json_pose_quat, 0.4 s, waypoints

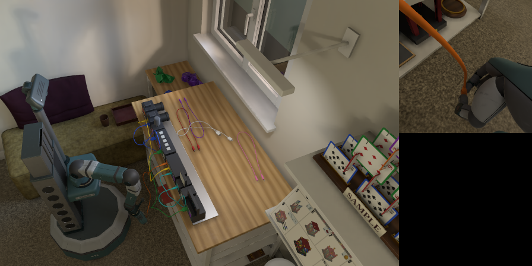R 385 -150 229, 17 44 -88, 29 -88 -38, 0, tips 18 36 107, 18 57 109, 6 45 63. Base. Camera 392 -1234 2351, 21 63 -75, 96 -28 4
{"arm": {"position": [0.385, -0.150, 0.229], "rotation": [0.211, -0.963, -0.126, -0.114], "gripper": 0.000, "thumb": [0.018, 0.036, 0.107], "index": [0.018, 0.057, 0.109], "middle": [0.006, 0.045, 0.063]}, "base": [0.000, 0.000, 0.000]}

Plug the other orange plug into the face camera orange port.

{"arm": {"position": [0.370, -0.149, 0.255], "rotation": [0.227, -0.962, -0.128, -0.085], "thumb": [0.021, 0.057, 0.092], "index": [0.023, 0.037, 0.093]}}
